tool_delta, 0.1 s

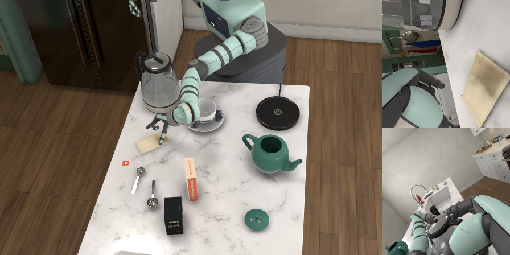R -246 1221 1728, 79 17 -59, -61 4 -79, 81, tips 13 -10 103, 18 89 104, 3 90 105. L -219 1474 1251, -55 75 -38, 55 -1 -83, 61, tips 13 11 103, 13 -89 104, 5 -37 63. Camera 1540, -4 75 65, 100 5 0

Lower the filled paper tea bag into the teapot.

R499498501500500500500 L502500499500500500501t500500500i501500500m500500500
